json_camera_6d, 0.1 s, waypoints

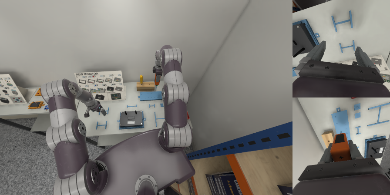R 96 -165 907, -1 55 83, 3 83 -55, 46. L -383 119 862, 0 54 84, -94 -28 18, 94. Base. Camera 933, 0 -55 -84
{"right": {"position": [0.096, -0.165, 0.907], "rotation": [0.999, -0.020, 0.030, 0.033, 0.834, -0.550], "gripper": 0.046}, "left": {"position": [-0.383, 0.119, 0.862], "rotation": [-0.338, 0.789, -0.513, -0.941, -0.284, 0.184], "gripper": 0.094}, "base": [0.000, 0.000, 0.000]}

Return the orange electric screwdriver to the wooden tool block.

{"right": {"position": [0.096, -0.165, 0.905], "rotation": [0.999, -0.020, 0.030, 0.033, 0.834, -0.550], "gripper": 0.036}, "left": {"position": [-0.383, 0.120, 0.861], "rotation": [-0.327, 0.794, -0.513, -0.945, -0.271, 0.182], "gripper": 0.094}, "base": [0.004, 0.000, 0.000]}
